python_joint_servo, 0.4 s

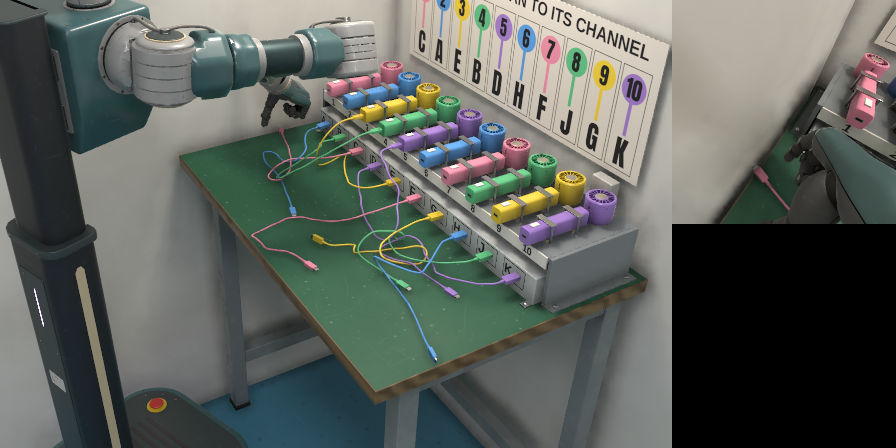R joints 84 20 -111 96 -139 56 -64, 566 83 56, -1 35 -93, 98 -18 -8, 50, tips 15 3 124, 15 91 125, 6 44 74, -10 41 67, -21 39 60. Torso joints 704. Base. Camera -665 -1125 892, 64 54 -55, 65 -76 0
arm.servo_j([1.473, 0.354, -1.935, 1.684, -2.423, 0.978, -1.108])
arm.gripper.move(0.050)
arm.move_thumb(0.015, 0.003, 0.124)
arm.move_index(0.015, 0.091, 0.125)
arm.move_middle(0.006, 0.044, 0.074)
arm.move_ring(-0.010, 0.041, 0.067)
arm.move_little(-0.021, 0.039, 0.060)
torso.move(0.704)
base.move(0.000, 0.000, 0.000)

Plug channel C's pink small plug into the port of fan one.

arm.servo_j([1.438, 0.324, -1.921, 1.636, -2.421, 1.006, -1.050])
arm.gripper.move(0.027)
arm.move_thumb(0.016, 0.018, 0.106)
arm.move_index(0.016, 0.073, 0.108)
arm.move_ring(-0.010, 0.040, 0.066)
arm.move_little(-0.021, 0.039, 0.059)
